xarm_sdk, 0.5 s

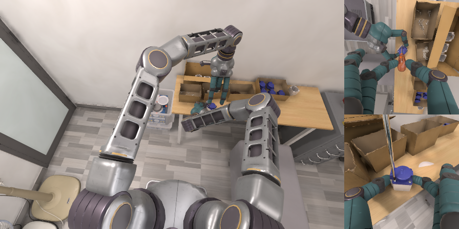R 804 -197 35, 73 -48 -50, -54 -84 3, 57, tips 0 -45 223, 37 134 229, 0 40 224, -37 125 232. L 804 -172 295, -3 2 -100, 100 6 -2, 19, tips 0 26 231, 37 -125 233, 0 -21 233, -37 -124 232. Camera 46 6 1167, 51 6 -86, 12 -99 0
right.set_servo_cartesian([803.8, -197.4, 35.0, 177.0, -60.2, -29.9])
right.set_gripper_position(239)
right.move_thumb(0.0, -45.1, 223.1)
right.move_index(36.8, 133.8, 229.3)
right.move_middle(0.0, 40.0, 224.5)
right.move_ring(-36.8, 124.7, 231.5)
left.set_servo_cartesian([804.4, -172.4, 294.8, -178.6, -1.2, 93.6])
left.set_gripper_position(79)
left.move_thumb(0.0, 25.8, 230.8)
left.move_index(36.8, -124.5, 232.6)
left.move_middle(0.0, -21.3, 233.1)
left.move_ring(-36.8, -124.0, 232.1)

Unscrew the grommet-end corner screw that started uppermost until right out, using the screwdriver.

right.set_servo_cartesian([803.4, -197.3, 35.0, 176.9, -60.2, -30.0])
right.set_gripper_position(177)
right.move_thumb(0.0, -29.7, 218.4)
right.move_index(36.9, 141.8, 223.7)
right.move_middle(0.0, 16.6, 216.0)
right.move_ring(-36.9, 124.4, 231.7)
left.set_servo_cartesian([803.5, -172.7, 290.9, -178.7, -1.3, 136.6])
left.set_gripper_position(17)
left.move_thumb(0.0, 9.0, 224.6)
left.move_index(36.9, -124.4, 232.6)
left.move_middle(0.0, 5.5, 222.1)
left.move_ring(-36.9, -124.0, 232.1)
